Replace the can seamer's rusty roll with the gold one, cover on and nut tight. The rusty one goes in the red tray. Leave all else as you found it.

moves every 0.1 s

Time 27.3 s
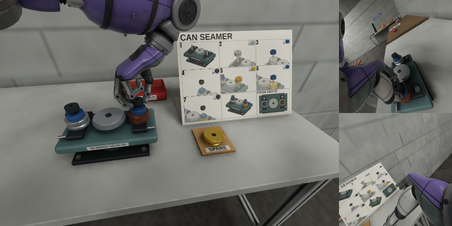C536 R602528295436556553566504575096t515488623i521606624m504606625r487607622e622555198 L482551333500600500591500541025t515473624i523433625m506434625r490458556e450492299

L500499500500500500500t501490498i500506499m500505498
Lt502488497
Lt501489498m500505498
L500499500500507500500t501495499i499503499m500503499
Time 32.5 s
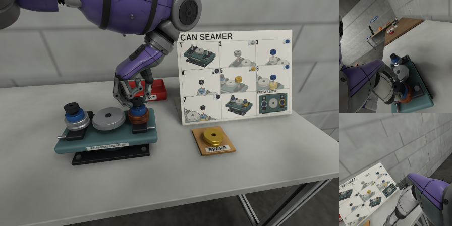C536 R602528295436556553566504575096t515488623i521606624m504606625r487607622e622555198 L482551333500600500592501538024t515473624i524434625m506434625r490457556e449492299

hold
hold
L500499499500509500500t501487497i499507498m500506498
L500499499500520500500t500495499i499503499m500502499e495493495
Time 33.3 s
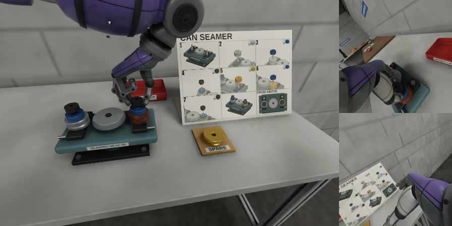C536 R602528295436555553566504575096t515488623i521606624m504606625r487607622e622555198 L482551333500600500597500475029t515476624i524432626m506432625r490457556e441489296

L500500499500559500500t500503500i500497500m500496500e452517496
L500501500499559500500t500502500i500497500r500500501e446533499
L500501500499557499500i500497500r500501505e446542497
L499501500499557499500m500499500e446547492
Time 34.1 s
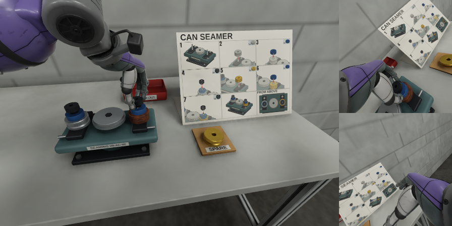C536 R602528295436555553566504575096t515488623i521606624m504606625r487607622e622555198 L482551333498600500465500406035t515478624i524428626m506428625r490459564e403515288

L500501501498558499500
L500500501498555499500e494510497
L500500501499555498500
L500500501499556498500
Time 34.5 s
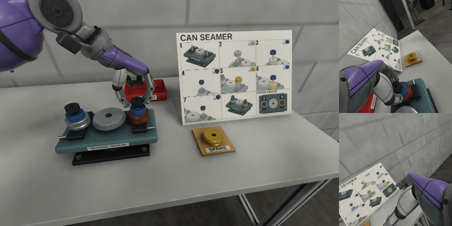C536 R602529295436555553566504575096t515488623i521606624m504606625r487607622e622555198 L482551333498600500408499461035t515478624i524428626m506428625r490460566e400521286

L501501501499556499500e524504523
L501500501499556500500
L502500500499539500500
L501501500499517500500
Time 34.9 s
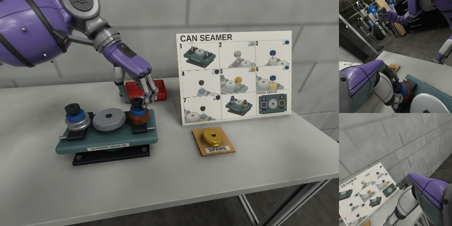C536 R602529295436556553566504575096t515488623i521606624m504606625r487607622e622556198 L482552333500600500405500532035t515478624i524428626m506428625r490460566e410523295

hold
hold
L501500500500498500500t500499500i500502500m500502500
L501500500500495500500t500493500i500506500m500505500
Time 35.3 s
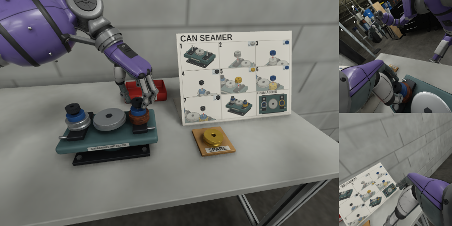C536 R602529295436556553566504575096t515488623i521606624m504606625r487607622e622556198 L482552333500600500406500534035t515478624i524428626m506428625r490460566e411523296

L500500500500490500500t500490500m500505500e493497494
L500500500500483500500t500496500i500506500m500505500
L500500499500467501500t500500499i500502500m500501500
L500500499500452501500t501494499i499504499m500504499
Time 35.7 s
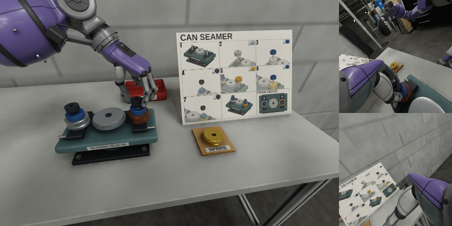C536 R602528295436556553566504575096t515488623i521606624m504606625r487607622e622555198 L482551333499600500400499508027t514475625i524433626m506432626r490460566e406522292

L499500499500445500500t502487497i499506498m500506498r500500497e475495476
L499500500501445499500t502483496i498508498m500508497
L500500500501444499500m500509497r500500497
L500499500501444500500i498509498m500510496r500500497
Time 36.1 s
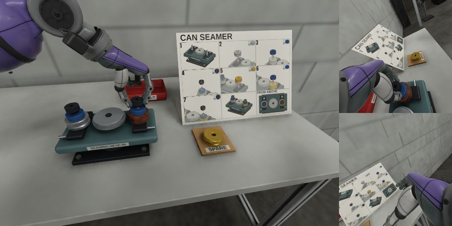C536 R602528295436555553566504575096t515488623i521606624m504606625r487607622e622555198 L482551333499600499424499435024t515472624i524433626m506432626r490460563e399519285

L500499500501443500500e514483509
L501499500501442500500r500500497
L500499500501442500500t502485496r500499497e534477522
L500499501500441500500
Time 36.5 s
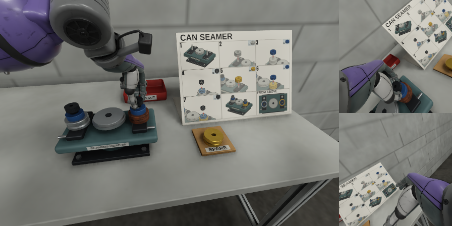C536 R602528295436556553566504575096t515488623i521606624m504606625r487607622e622555198 L482551333500600500497500400024t515472624i524433626m507433625r490459559e408512291

L500499501500442500500r500499497e547478523
L500499500500441501500
L500499500501442501500e549479515
L500499500501443501500r500499499e547474507
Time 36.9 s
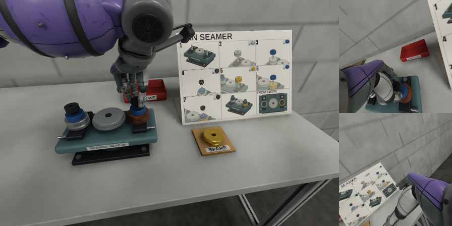C536 R602528295436556553566504575096t515488623i521606624m504606625r487607622e622555198 L482551333500600499572499430024t515473624i524434626m507433625r490458557e427504299

L500499500501442501500e546469500
L500499500500441501500e543473497
L500499500500441501500e539480497
L499499500501444500500e532488498
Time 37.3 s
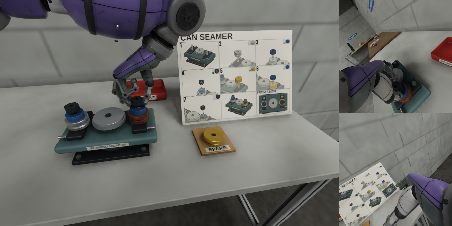C536 R602528295436556553566504575096t515488623i521606624m504606625r487607622e622555198 L482551333499600499600501508024t515473624i524434626m507433625r490457556e445493299

L500498500501461500500
L500498500500483500500
hold
hold
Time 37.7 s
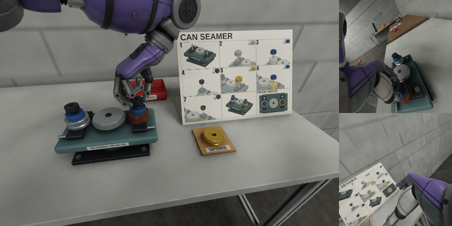C536 R602528295436556553566504575096t515488623i521606624m504606625r487607622e622555198 L482551333500600500591500541024t515473624i524434626m507433625r490457556e450492299

L500499499500509500500t503486496i499507498m499508497e499495497
L500499499500520500500t501494499i500503499m500503499
L500499499500536500500t499500500i500499500m500499500
L499499500500550500500t498501500e479490491
